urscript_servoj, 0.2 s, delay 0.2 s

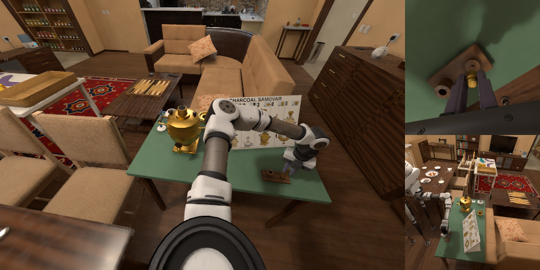R joints 0 99 106 95 81 74 -62, 620 -377 71, -1 1 -100, -49 -87 0, 17. Torso joints 565. Base. Camera 251 5 659, 70 4 -71, 6 -100 0
servoj([-0.0057, 1.7291, 1.8534, 1.6494, 1.4187, 1.2889, -1.0804])
rq_move(216)
set_torso([0.565])
set_base([0.000, 0.000, 0.0000])

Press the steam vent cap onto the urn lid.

servoj([-0.0711, 1.7490, 1.8395, 1.6757, 1.4053, 1.2945, -1.0555])
rq_move(255)
